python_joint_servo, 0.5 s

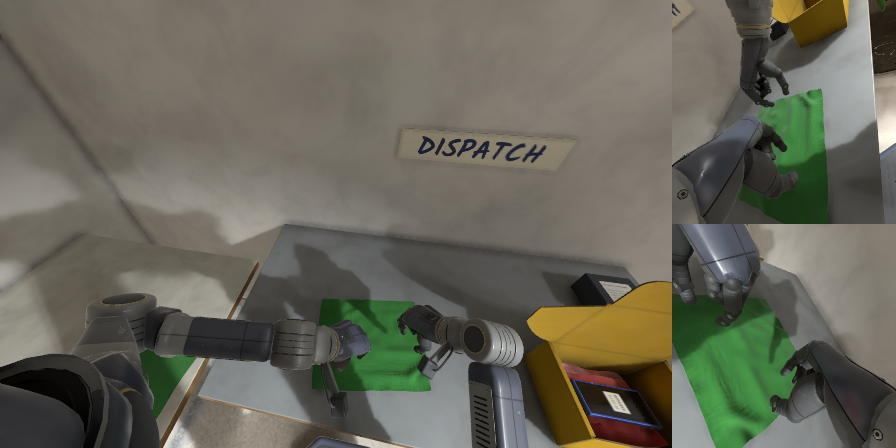R joints 27 -2 -27 115 22 -83 -36, 399 -124 67, 0 0 -100, 77 64 -1, 20, tips 15 22 124, 15 71 125, 6 44 75, -10 40 66, -22 39 60. L joints 47 56 -118 122 25 -58 40, 321 15 74, 0 1 -100, -64 77 1, 20, tips 15 -23 124, 15 -71 125, 6 -43 74, -10 -40 66, -21 -39 60. Torso joints 619. Base. Head 10 42. Camera 115 15 687, 73 13 -67, 17 -98 0
right.servo_j([0.477, -0.034, -0.478, 1.999, 0.378, -1.456, -0.636])
right.gripper.move(0.020)
right.move_thumb(0.015, 0.022, 0.124)
right.move_index(0.015, 0.071, 0.125)
right.move_middle(0.006, 0.044, 0.075)
right.move_ring(-0.010, 0.040, 0.066)
right.move_little(-0.022, 0.039, 0.060)
left.servo_j([0.829, 0.981, -2.051, 2.122, 0.431, -1.020, 0.696])
left.gripper.move(0.020)
left.move_thumb(0.015, -0.023, 0.124)
left.move_index(0.015, -0.071, 0.125)
left.move_middle(0.006, -0.043, 0.074)
left.move_ring(-0.010, -0.040, 0.066)
left.move_little(-0.021, -0.039, 0.060)
torso.move(0.619)
base.move(0.000, 0.000, 0.000)
head.move(0.175, 0.735)

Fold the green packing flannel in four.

right.servo_j([0.396, 0.253, -0.527, 1.736, 0.627, -1.518, -0.816])
right.move_ring(-0.010, 0.039, 0.066)
right.move_little(-0.021, 0.039, 0.060)
left.servo_j([0.706, 1.042, -2.021, 2.037, 0.582, -0.896, 0.532])
left.move_little(-0.021, -0.039, 0.059)
